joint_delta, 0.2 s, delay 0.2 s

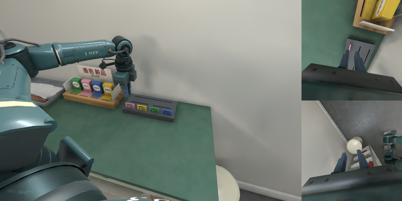R joints 84 58 -71 115 -99 102 147, 445 -263 184, 20 -8 -98, -98 3 -20, 32. L joints 98 73 -101 95 -89 87 132, 442 430 110, -1 1 -100, 94 35 0, 18. Torso joints 350. Base. Head 36 40. Camera 98 50 487, 62 45 -64, 59 -81 0

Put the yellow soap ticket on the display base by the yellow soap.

R500500500500500500500500 L470438504522494472584500 E499500
